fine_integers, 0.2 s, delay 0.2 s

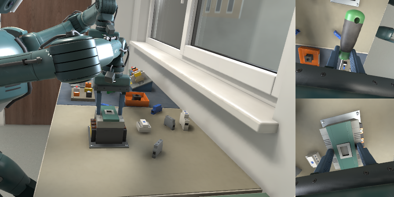R 417 -40 97, 0 0 -100, -100 -9 0, 60. L 383 156 216, -1 1 -100, -100 -1 1, 26. Base. Camera 377 -850 402, 19 94 -29, 98 -16 12
41672,-4030,9664,23196,-21147,-9,5988,38272,15550,21648,22288,-22135,-123,2623,0,0,0

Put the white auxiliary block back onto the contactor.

45289,-2183,13504,23208,-21157,-2,5988,38273,15549,21689,22291,-22137,-120,98,-6,-4,0
